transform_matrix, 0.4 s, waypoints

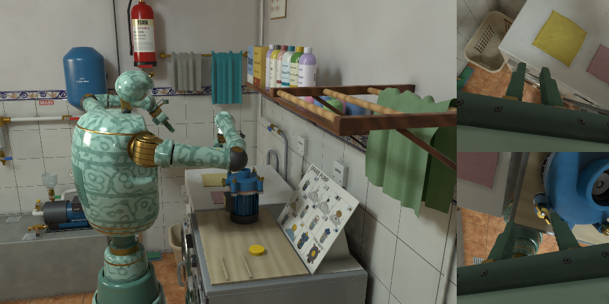R 445 -113 236, 0 1 -100, 16 -99 -1, 52. L 433 456 296, 61 -4 -79, -6 -100 1, 22. Base. Camera -395 -1540 797, 49 82 -28, 86 -52 0
right matrix: 0.988 0.157 0.004 0.445 0.157 -0.988 0.007 -0.113 0.005 -0.006 -1.000 0.236; gripper: 0.052
left matrix: 0.788 -0.056 0.613 0.433 -0.039 -0.998 -0.041 0.456 0.614 0.008 -0.789 0.296; gripper: 0.022
base: 0.000 0.000 0.000

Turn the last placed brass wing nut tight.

right matrix: 0.987 0.158 0.000 0.446 0.158 -0.987 0.004 -0.082 0.001 -0.004 -1.000 0.236
left matrix: 0.788 -0.056 0.613 0.432 -0.039 -0.998 -0.041 0.457 0.615 0.008 -0.789 0.296
